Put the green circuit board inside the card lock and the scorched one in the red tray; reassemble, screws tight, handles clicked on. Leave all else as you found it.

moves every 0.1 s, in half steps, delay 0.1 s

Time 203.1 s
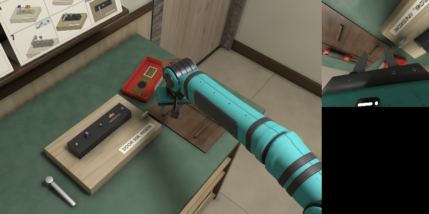C549 R531725443494596526402500479048

R624506540518446506500
R622508539517446507500
R622508539517446507500
R621506537516448509500
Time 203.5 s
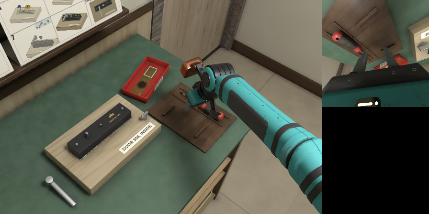C549 R552727450480593532414499449048

R615506536513450509500
R593504528511458508500
R568504519508470506500
R537500510505482503500
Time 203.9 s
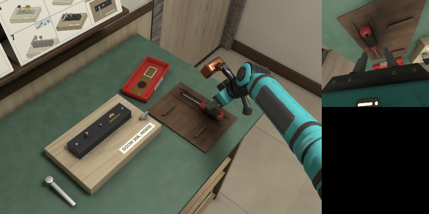C549 R570729456466589531431499427048

R518498503
hold
hold
hold
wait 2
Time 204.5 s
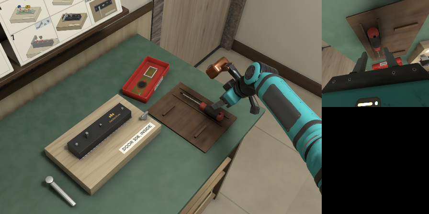C549 R574729457464588530435500424048

hold
R498498496
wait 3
R499514494500502500500
R497534493500504500500
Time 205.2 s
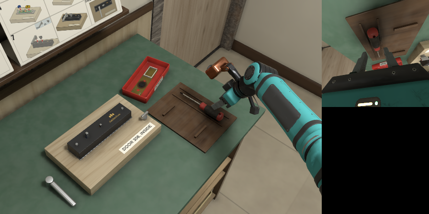C549 R573729457464588530435500424048

R497558493
R498570496
R498562496
R500546497
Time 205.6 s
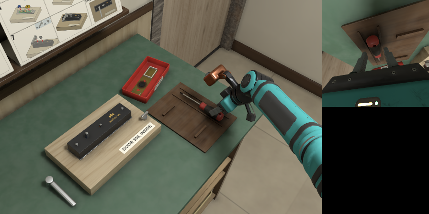C549 R573739456464588531434500425048

R501524496
hold
R500500497
hold
